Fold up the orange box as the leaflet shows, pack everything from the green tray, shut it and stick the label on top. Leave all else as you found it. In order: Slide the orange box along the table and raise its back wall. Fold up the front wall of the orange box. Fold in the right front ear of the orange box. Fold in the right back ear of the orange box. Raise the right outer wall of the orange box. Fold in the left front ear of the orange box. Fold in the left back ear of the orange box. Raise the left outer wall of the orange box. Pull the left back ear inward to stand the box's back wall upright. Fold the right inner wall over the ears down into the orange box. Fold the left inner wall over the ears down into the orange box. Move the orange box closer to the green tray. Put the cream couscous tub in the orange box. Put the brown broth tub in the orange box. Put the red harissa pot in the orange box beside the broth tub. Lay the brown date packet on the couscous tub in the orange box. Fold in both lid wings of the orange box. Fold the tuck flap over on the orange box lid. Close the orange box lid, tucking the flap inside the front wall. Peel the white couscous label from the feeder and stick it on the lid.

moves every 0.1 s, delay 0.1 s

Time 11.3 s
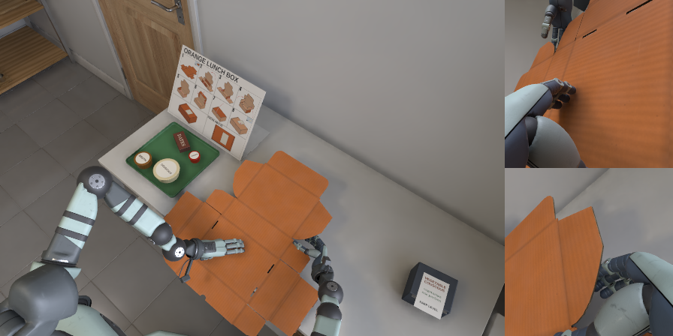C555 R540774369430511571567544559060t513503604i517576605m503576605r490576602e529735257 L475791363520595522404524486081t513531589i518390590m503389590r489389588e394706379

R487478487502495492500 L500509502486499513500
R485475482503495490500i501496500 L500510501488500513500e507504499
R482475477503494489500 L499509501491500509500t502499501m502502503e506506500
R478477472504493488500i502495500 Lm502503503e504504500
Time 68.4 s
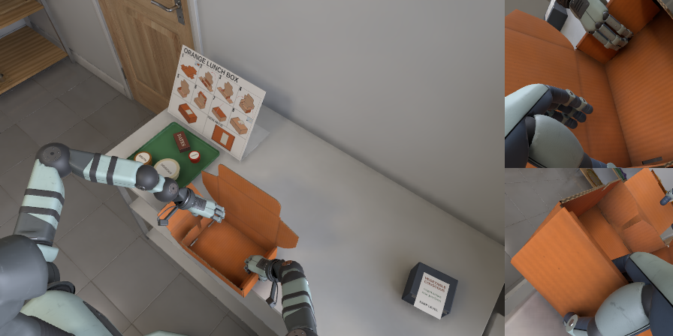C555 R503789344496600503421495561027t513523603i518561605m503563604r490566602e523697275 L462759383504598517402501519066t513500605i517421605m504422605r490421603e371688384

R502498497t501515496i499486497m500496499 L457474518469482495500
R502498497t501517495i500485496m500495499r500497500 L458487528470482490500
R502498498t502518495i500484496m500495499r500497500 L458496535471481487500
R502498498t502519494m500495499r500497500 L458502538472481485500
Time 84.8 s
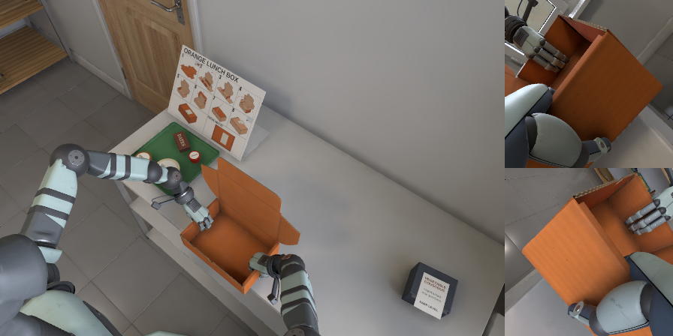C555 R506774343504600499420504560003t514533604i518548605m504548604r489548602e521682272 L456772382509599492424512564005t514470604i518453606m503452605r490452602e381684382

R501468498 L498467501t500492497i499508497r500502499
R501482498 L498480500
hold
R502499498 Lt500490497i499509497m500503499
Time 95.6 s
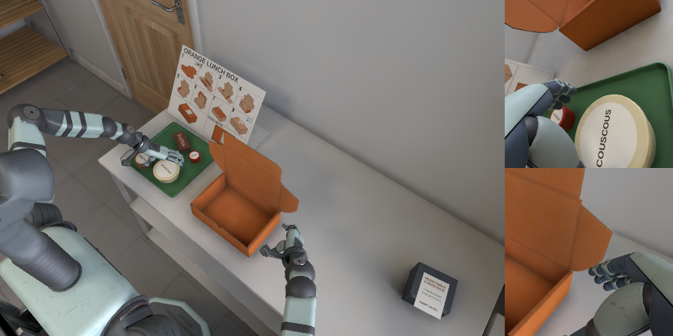C555 R518745354452582532556500583080t512490603i518589604m504590605r489590602e514692250 L416780444500600500400500496081t513530590i518391591m503390591r489390589e345687416

L499511499
hold
hold
hold
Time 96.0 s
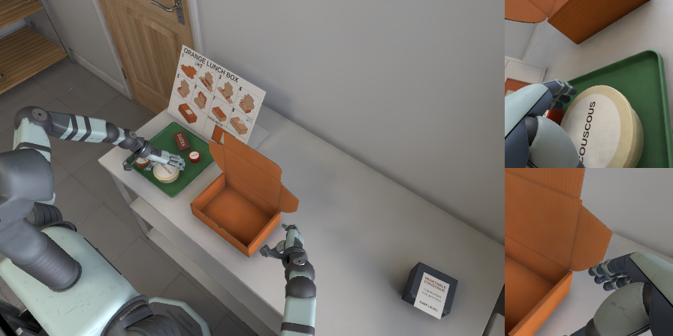C555 R518745354452582532556500583080t512490603i518589604m504590605r489590602e514692250 L416785444500600500400500496081t513530590i518391591m503390591r489390589e347690418

Lt500497503i500503503m500503503r500503503
Lt500493506i500507506m500506506r500507506
Lt500490508i500510507m500509507r500510507
Lt500491507i500511508m500511508r500511508
Lt500494504i500511507m500512507r500511507
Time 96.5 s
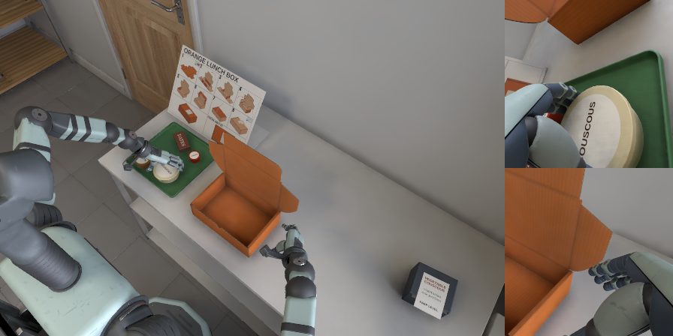C555 R518745354452582532556500583080t512490603i518589604m504590605r489590602e514692250 L416785444500600500400500496081t512523596i517399597m503397598r489398595e347690417

Lt500496503i500501501m500512507r500511506
Lt500496502i500497497m500511504
Lt500499501m500502501r500505502
Lt500502498i500508504r500503501
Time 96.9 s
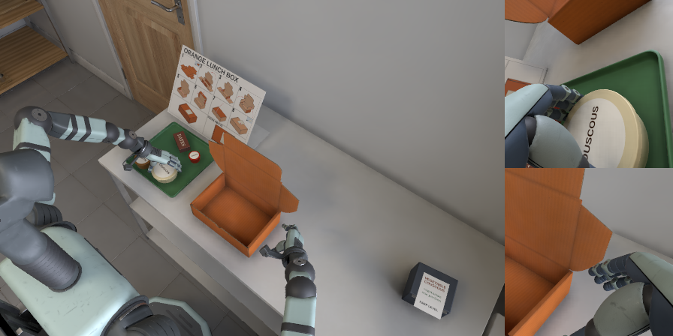C555 R518745354452582532556500583080t512490603i518589604m504590605r489590602e514692250 L416785444500600500400500496081t513518600i518401599m503409605r489410602e347690417

Lt500497500i500512506m501501499
Lt500492502i500514506m501503500
Lt500490503i500511504m500505501r500503500
Li500510504m500505502r500503500
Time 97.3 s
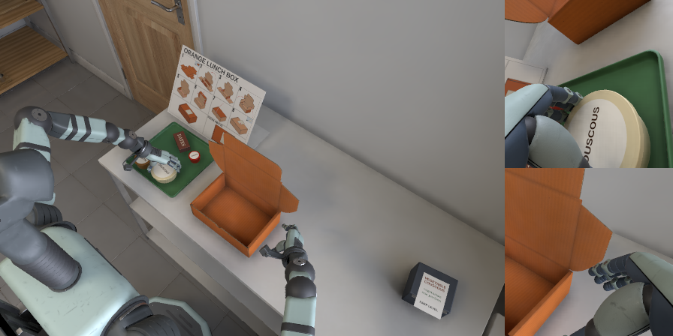C555 R518745354452582532556500583080t512490603i518589604m504590605r489590602e514692250 L416785444500600500400500496081t513516600i518408602m503409604r489412602e347690417

Lm500506502r500502500
Li499512504
Lm500505501r501502500
hold
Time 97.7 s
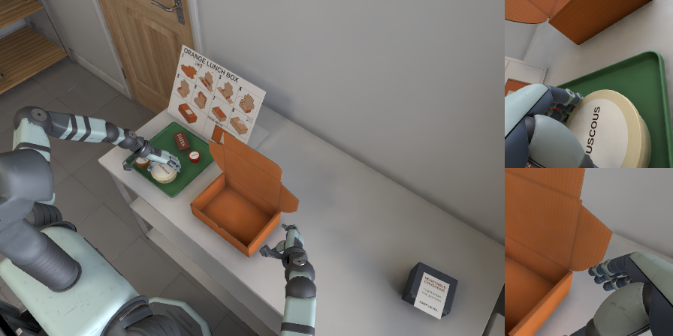C555 R518745354452582532556500583080t512490603i518589604m504590605r489590602e514692250 L416785444501600500400501496081t514516600i518407603m503410605r489413602e347689417

L499495499
L499483499
L501468499t497492502r500503501
L504457497
L513457488
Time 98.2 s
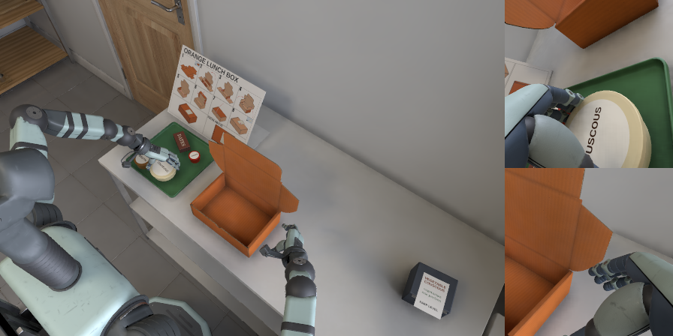C555 R518745355452582532556500583080t512490603i518589604m504590605r489590602e514692250 L416779444500600500400500496081t514516600i518408603m503410605r489413602e345686416

L528466476
L541473466e522485501
L547477461500500501500
L549481459
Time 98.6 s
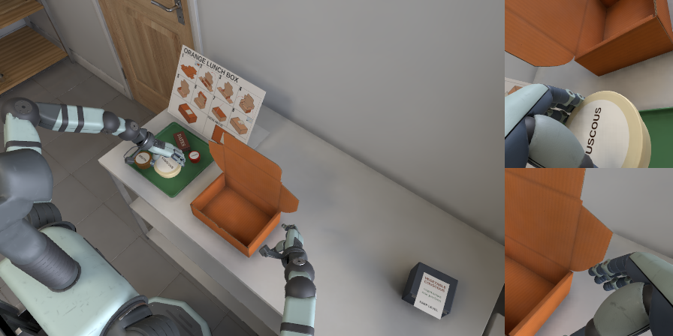C555 R518744354452582532556500583080t512490603i518589604m504590605r489590602e514692250 L427764435500600500400500496081t513516600i518408603m503410605r489413602e347677414

L552484459
L553490460
L554496461
L554500461e556500494
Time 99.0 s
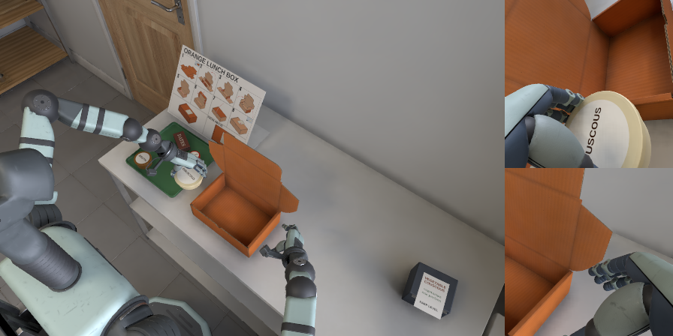C555 R518745354452582532556500583080t512490603i518589604m504590605r489590602e514692250 L451758417499600500400499496081t513516600i518408603m503410605r489414602e372670413

L554501461
L553502460
L553502460501500499500
L550504462
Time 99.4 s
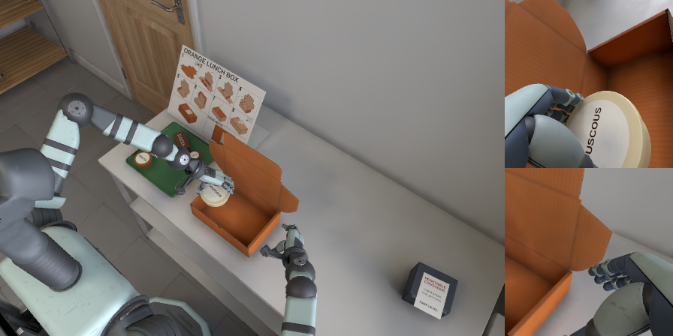C555 R518745354452582532556500583080t512490603i518589604m504590605r489590602e514692250 L472759402499600499400499496081t513516600i518408603m503410605r489414602e390670409

L545507465t497492502i499510503m501504500r502503501
L532515475
L516526486e523526494
L504534496
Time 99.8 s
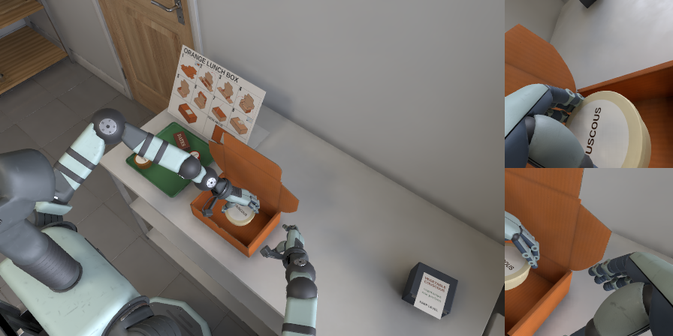C555 R518745354452582533556500583080t512490603i518589604m504590605r489590602e514692250 L491763388499600500400499496081t512516600i518408603m503410605r490413603e409675400

L499538500
L498534501
L498527499t499493502r501502501
L499519499
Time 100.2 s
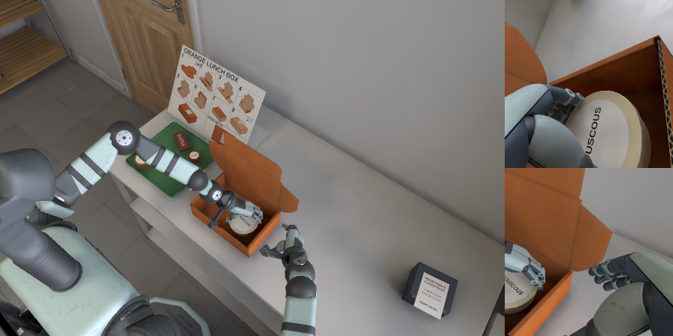C555 R518745354452582532556500583080t512490603i518589604m504590605r489590602e514692250 L493780387500600500400500495081t512516601i518408603m504410605r490413603e415688400

L499514500
L498509500
L498503500
hold
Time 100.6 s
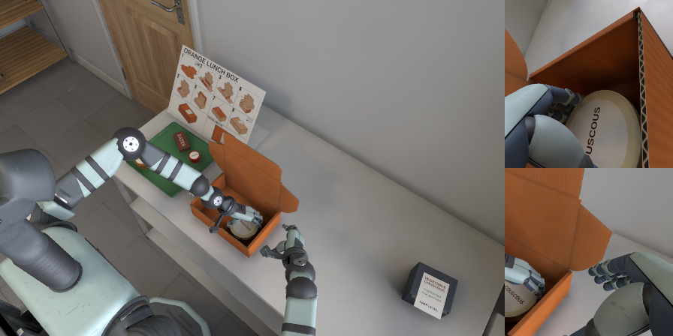C555 R518745354452582533556500583080t512490603i518589604m504590605r489590602e514692250 L493785387500600500400500495081t512516601i518408603m504410605r490413603e416691400

hold
L499499500500500500500
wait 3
Lt500493502r500502500
L499499500
hold
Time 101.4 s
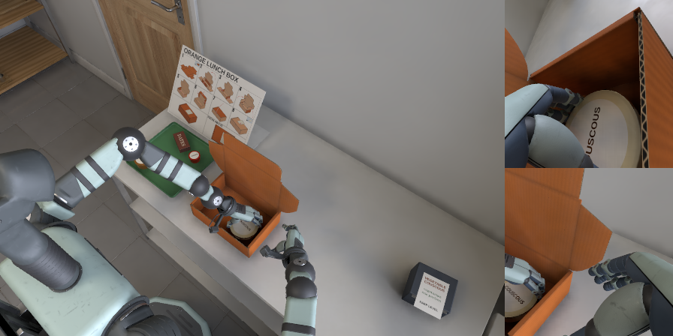C555 R518745354452582532556500583080t512490603i518589604m504590605r489590602e514692250 L493785387500600500400500495081t513516601i518408603m504410605r490413603e415691400

hold
Li499509503m500504501r501503501
Lt497497501i500504502m500502501r500501500
Lt499500500i500501500m500500499r500499500
Lt500501500i500501500
Lt501501499i500500499m500499499r500499500
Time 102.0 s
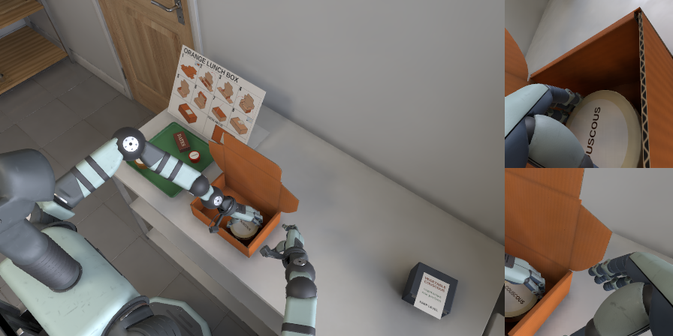C555 R518745354452582532556500583080t512490603i518589604m504590605r489590602e514692250 L493785387500600500400500495081t513518600i518407602m504409604r489412603e416691400

Li500499499r500499500
Lt500501499i500498499m500498499r500498499
Lt500504497i500494496m500494496r500494497
Lt499505496i500493496m500491495r500491495
Lt497503498i500495497r500491495
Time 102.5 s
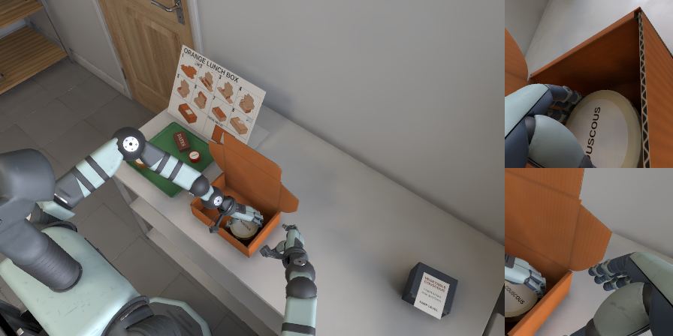C555 R518745354452582532556500583080t512490603i518589604m504590605r489590602e514692250 L493785387500600500400500495081t513520599i518405601m504407603r489409602e416691400

Lt500500499r500493496
hold
Lt501499501
hold
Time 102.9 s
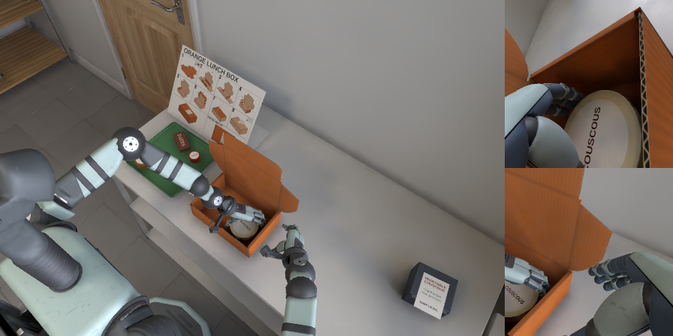C555 R518745354452582532556500583080t512490603i518589604m504590605r489590602e514692250 L493785387500600500400500495081t513522596i518400598m504399599r489400596e416691400

hold
L498493500
L498482500
L498465500
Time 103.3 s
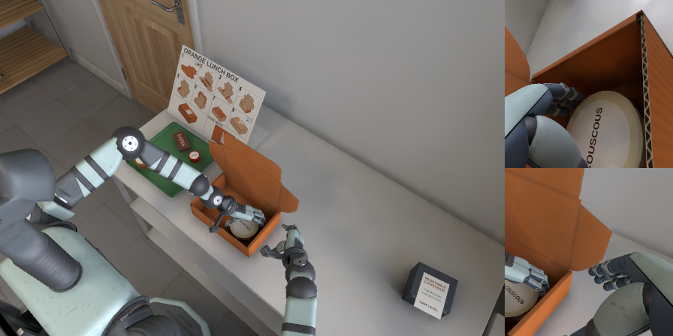C555 R518745354452582532556500583080t512490603i518589604m504590605r489590602e514692250 L493783387500600500400500495081t512522597i518400598m504399599r489399596e415690400

L498451500
L489452506
L475464515500502501500
L460479526499503501500e460484521
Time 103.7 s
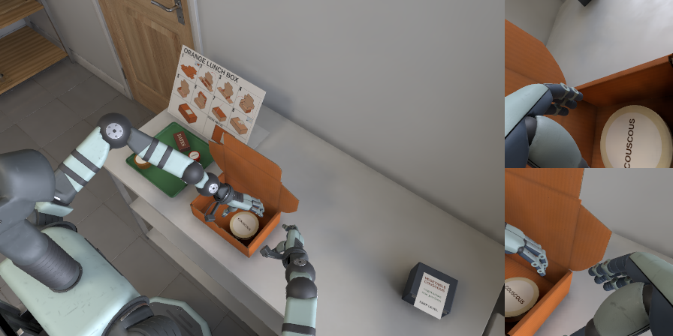C555 R518745354452582533556500583080t512490603i518589604m504590605r489590602e514692250 L490765388500600501400500496081t512522597i518400598m504399599r489399596e410678400

L449491533499504500500
L443499537500505500500
L443500536500506500500
L445501536500507500500
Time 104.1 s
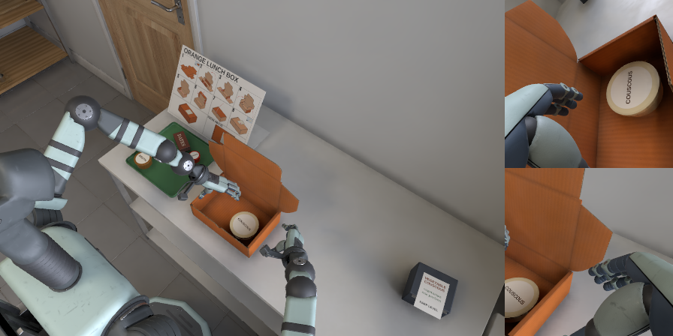C555 R518745354452582532556500583080t512490603i518589604m504590605r489590602e514692250 L469762402500600500400500502081t512522597i518400598m504399599r489399596e390672409

L445502537500507500500e447506513
L446503539500508500500
L446504541500509500500
L447505542500510500500
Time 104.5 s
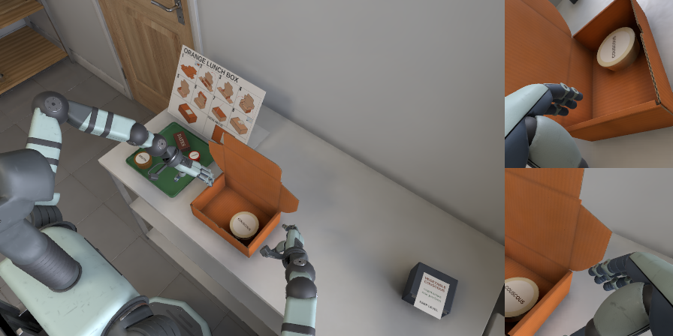C555 R518745354452582533556500583080t512490603i518589604m504590605r489590602e514692250 L446763419501600500401500513081t512522597i518400598m504399599r489399596e368673415

L446506541500509501500
L447505541500509501500
L446504540500508500500
L446503538500507500500e479510499
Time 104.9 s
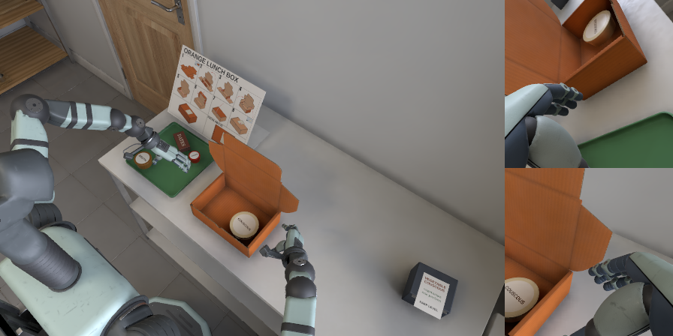C555 R518745354452582532556500583080t512490603i518589604m504590605r489590602e514692250 L424765436500600500404500527081t512522597i518400598m504399599r489399596e353676415

L445503538500506500500
L444503538500505501500
L445502537500504501500
L458501527500503501500
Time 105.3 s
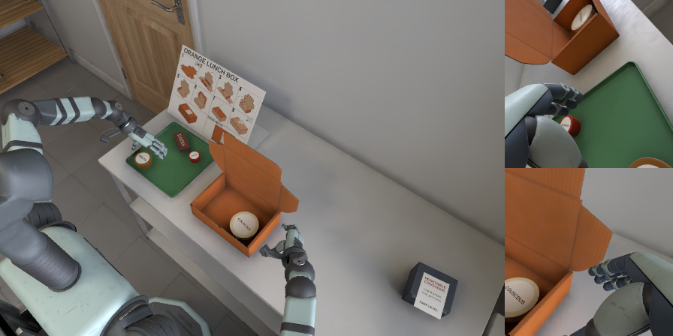C555 R518745354452582532556500583080t512490603i518589604m504590605r489590602e514692250 L401767453500600500406500534081t512522597i518400598m504399599r489399596e345680414

L480500511
hold
hold
hold
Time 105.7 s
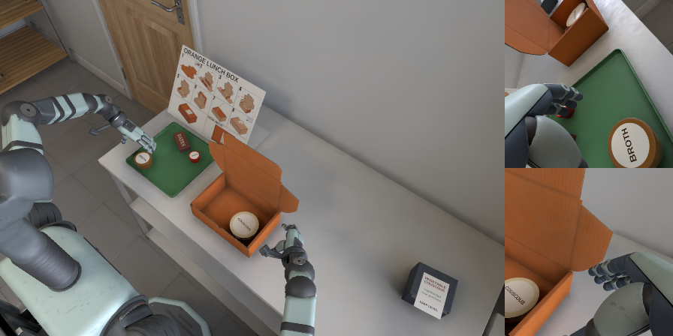C555 R518745354452582532556500583080t512490603i518589604m504590605r489590602e514692250 L393767458500600500407500536081t512522597i518400598m504399599r489399596e344682415

hold
hold
L501499499
hold
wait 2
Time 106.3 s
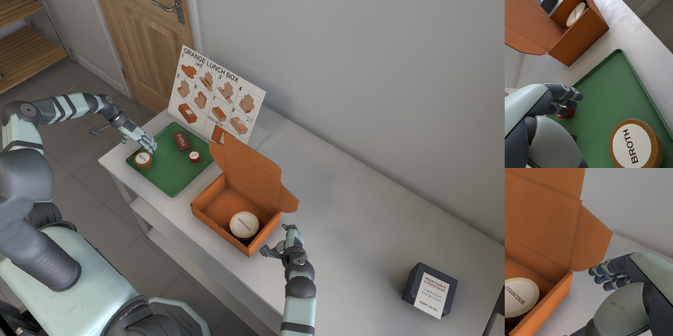C555 R518745354452582532556500583080t512490603i518589604m504590605r489590602e514692250 L393767458500600500407500536081t512522597i518400598m504399599r489399596e344681415

L499516498t500497501i500503502m500502501r500503502
L499532497t500494503i500506504m500505504r500506503
L498536497i500506504r500506503
L499529498i500505503m500505503r500504502
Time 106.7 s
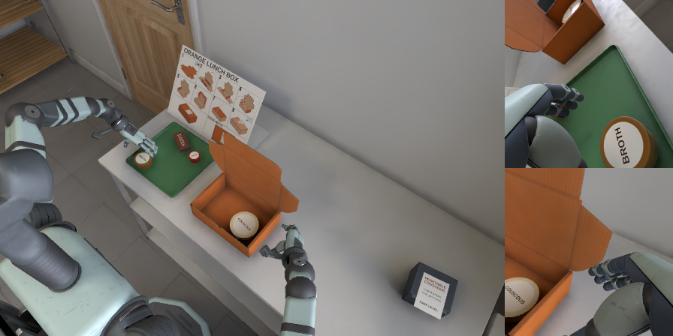C555 R518745354452582532556500583080t512490603i518589604m504590605r489590602e514692250 L393774457499600500407500536081t512519598i518402599m504401600r489402598e345685416

L499524498
L500519498i500501500r500501501
L500511499t500499500
Lt500501499i500501500m500501500
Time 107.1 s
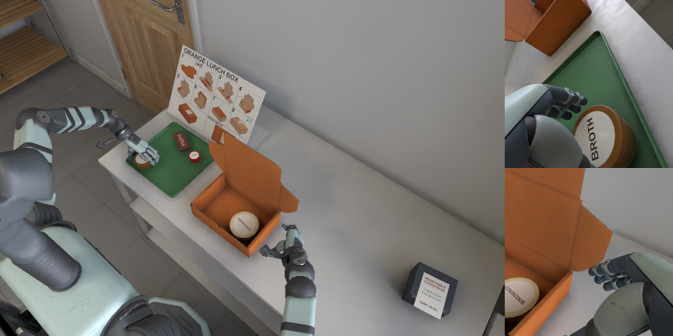C555 R518745354452582532556500583080t512490603i518589604m504590605r489590602e514692250 L393785457499600500407500536081t512516601i518407602m504406603r489406600e347692418

Lt500499501i499500500
Li499500500
Li500499500
hold
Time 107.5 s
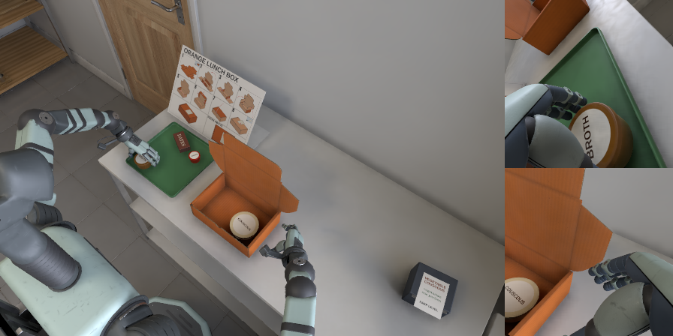C555 R518745354452582532556500583080t512490603i518589604m504590605r489590602e514692250 L393786457500600500407500536081t512515601i517407602m504407603r489406600e347693418

Lt501496502i500504502m500503502r500503502
Lt500493503i500507503m500506502r500507502
Lt500490503i500510503m500509502r500510502
Lt500489502i500511502m500511501r500511501
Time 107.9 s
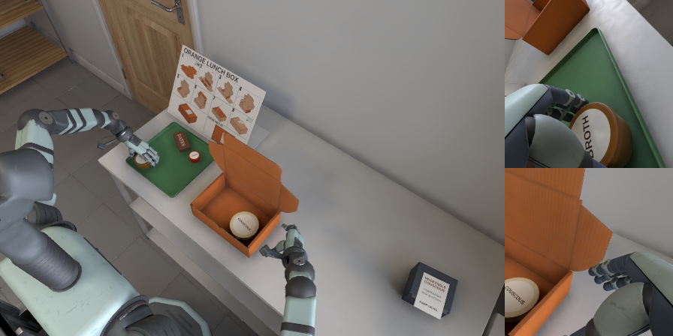C555 R518745354452582532556500583080t512490603i518589604m504590605r489590602e514692250 L393786457500600500407500536081t513509604i517413605m504412605r489413602e347693418

Lt500491501i500509501m500511501r500511500
Lt500495500i500509500m500511500r500511500
Lt500495500i500509500m500511500r500511500
Lt500493500i500510500m500511500r500511500
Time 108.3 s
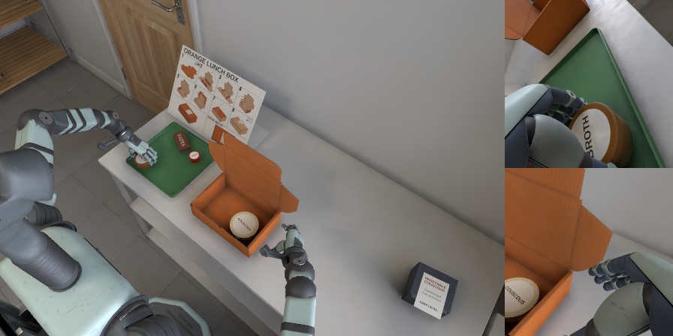C555 R518745354452582532556500583080t512490603i518589604m504590605r489590602e514692250 L393786457500600500407500536063t513500605i517424606m504424606r489425602e347693418

Lt499500500i500501500m500500499r500503500
Lt500494501m500499500
Lt500487501i500502500m500500499
Lt501484500i500506500m500504499
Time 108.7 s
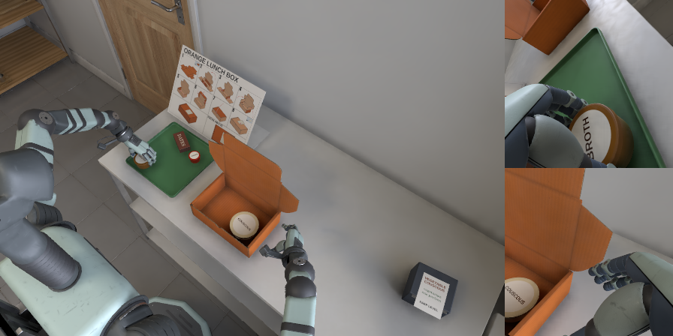C555 R518745354452582532556500583080t512490603i518589604m504590605r489590602e514692250 L393786457500600500407500536061t513499605i517426606m504425605r489430602e347693418

Lt500487500i500507500
Lt500488500i500509500m500507500r500502500
hold
hold
L499487499r500503500
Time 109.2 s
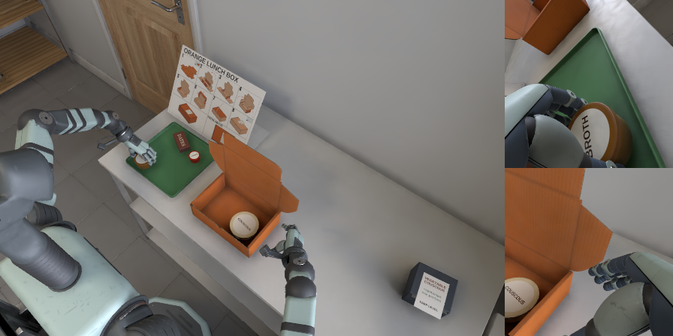C555 R518745354452582532556500583080t512490603i518589604m504590605r489590602e514692250 L393786457500600500407500536058t513497605i518426605m503426606r489430602e347693418

L500474499
L503462497
L508458494
L525465487500501500500e501480495
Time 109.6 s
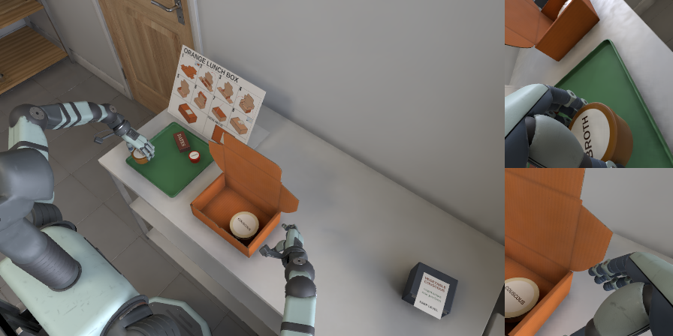C555 R518744354452582532556500583080t512490603i518589604m504590605r489590602e514692250 L395773456500600500407500536058t513497605i518426606m503426606r489431602e345684416

R500500499 L543477478500502500500
L554486473500503500500
L559489470500503500500
L560490468500503500500
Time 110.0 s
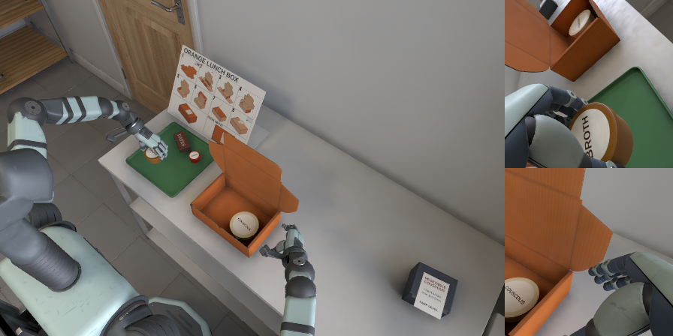C555 R518745354452582532556500583080t512490603i518589604m504590605r489590602e514692250 L412766448500600500408500539058t513497605i518426606m503426606r489431602e349679415

L559489468500503500500
L559489468500503499500
L558490467500503499500
L558491466500504499500e541501499
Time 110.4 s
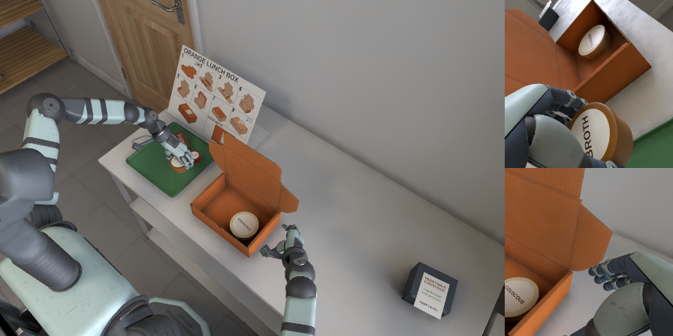C555 R518745354452582532556500583080t512490603i518589604m504590605r489590602e514692250 L438762434500600500410500543058t513497605i518426606m503426606r489431602e363676416

L558492467500504500500e543504497
L558495467500504500500
L557498468500504499500
L553505470500504499500
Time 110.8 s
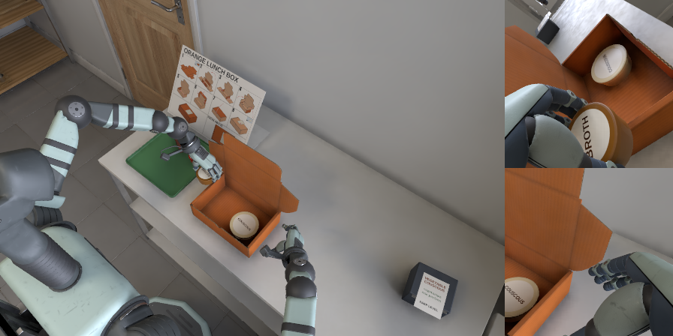C555 R518745354452582532556500583080t512490603i518589604m504590605r489590602e514692250 L463760420499600500412499548058t513497605i518426606m503426606r489431602e381676414

L546512474500503499500
L529523483500502499500
L511532493
L500538499
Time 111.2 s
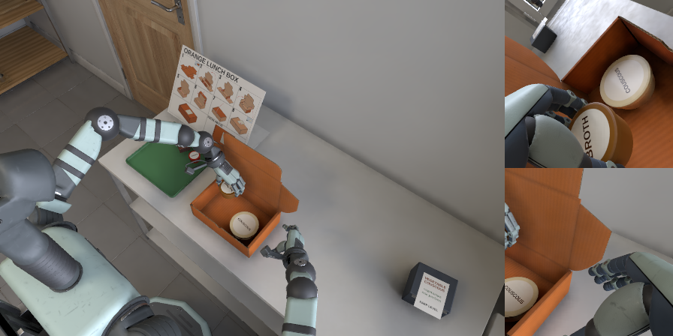C555 R518745354452582533556500583080t512490603i518589604m504590605r489590602e514692250 L480767411500600499414500552058t513497605i518426606m503426606r489431602e398683410

L498538500
L498532500
L499523500t499487500i499508500r501502499
L499516500501501500500
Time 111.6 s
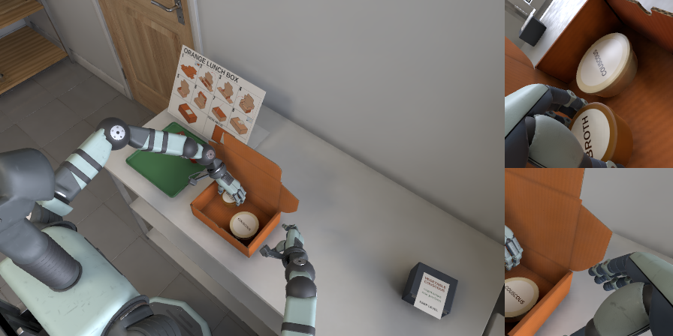C555 R518745354452582532556500583080t512490603i518589604m504590605r489590602e514692250 L480782411500600499414500552058t513497605i518426606m503426606r489431602e402693410

L498513499
L498507500
L498502500
hold
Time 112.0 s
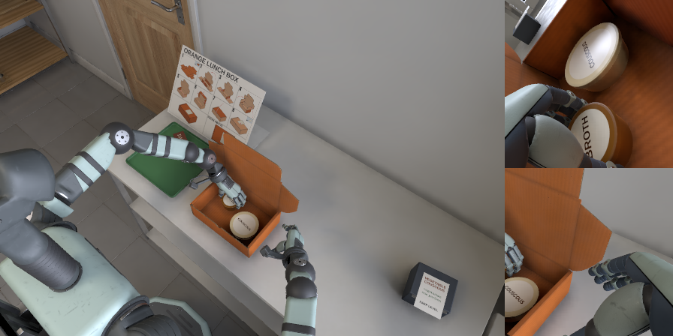C555 R518745354452582533556500583080t512490603i518589604m504590605r489590602e514692250 L480786411500600500415500552058t513497605i517426605m503426606r489431602e404697410

hold
Lt499494500i500504500m500503499r500501500
Lt500499500i500500501m500501500r500500501
Lt500501500i500499500m500499500r500499500
Li500499500
Lt500501500m500499500r500499499
Li500499500m500498500r500498500
Lt500505500i500495500m500494500r500495500
Lt500507500i500491500m500491500r500489500
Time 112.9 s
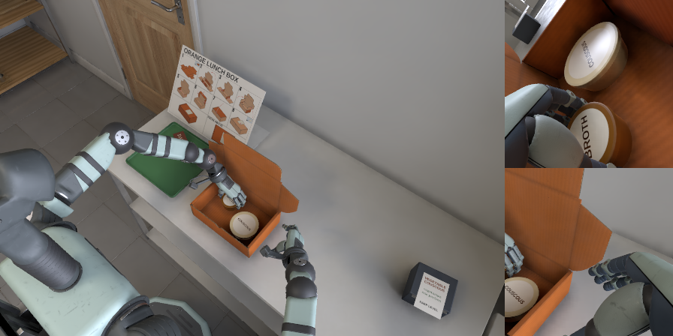C555 R518745354452582532556500583080t512490603i518589604m504590605r489590602e514692250 L480787411500600500415500552063t513500605i518424606m503423605r489429602e404697410

Lr500487500
Lt500502500r500491500
hold
hold
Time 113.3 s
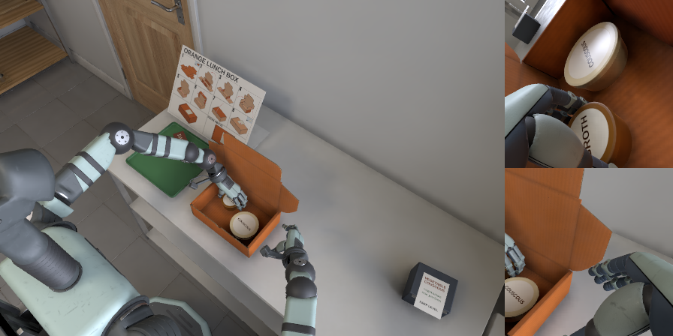C555 R518745354452582532556500583080t512490603i518589604m504590605r489590602e514692250 L480786411500600500415500552078t513506605i518415606m503415605r489415602e404697410

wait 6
L499493500
L499481500
L498466500
L498452500e489471501
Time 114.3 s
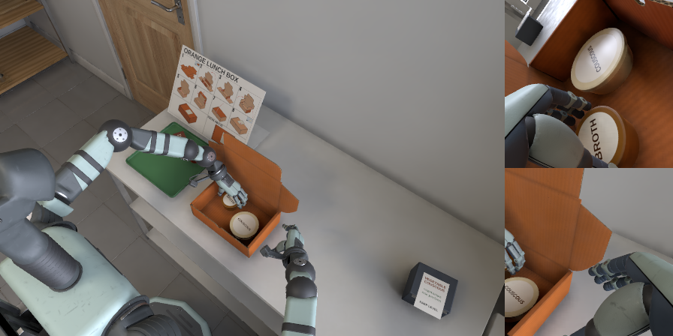C555 R518745354452582532556500583080t512490603i518589604m504590605r489590602e514692250 L480781411500600500415500552078t513506605i518415606m503415605r489415602e403695410

L492450502500498500500
L479458507500496500500
L463473513500494500500
L448487520500491500500
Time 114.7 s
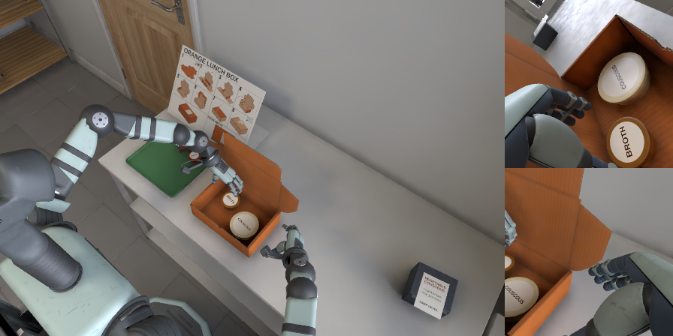C555 R518745354452582533556500583080t512490603i518589604m504590605r489590602e514692250 L474763413500600501413500549078t513506605i518415606m503415605r489415602e395681411

L441497526499488500500
L441502529499487500500
L446505535500485500500e452503507
L453509541500483500500e460509506
